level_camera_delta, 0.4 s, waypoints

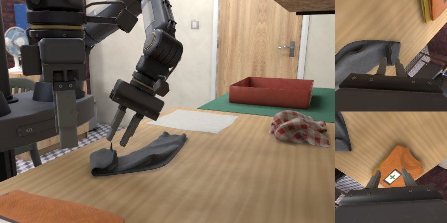R -137 118 399, 0 100 0, 39 0 -92, 60. L -112 214 664, -46 87 -16, -83 -49 -29, 24. Base. Camera 281, 0 22 97, 100 0 0

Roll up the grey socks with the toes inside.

R499501500500499499500 L462491486518500449524 B500500500
